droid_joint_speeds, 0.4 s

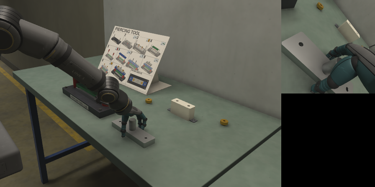R joints 52 38 30 102 9 12 -43, 531 -178 16, 0 0 -100, 100 2 0, 69, tips 13 -1 105, 20 80 105, 6 81 106. Torso joints 544. Base. Camera 44 -792 500, 59 70 -40, 77 -64 2

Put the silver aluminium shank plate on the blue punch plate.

[0.00, 0.00, 0.00, 0.00, 0.00, 0.00, 0.00, 0.28, 0.000, 0.013, 0.000, 0.000, -0.020, 0.000, 0.000, -0.020, 0.000, 0.000, 0.000, 0.000, 0.000]
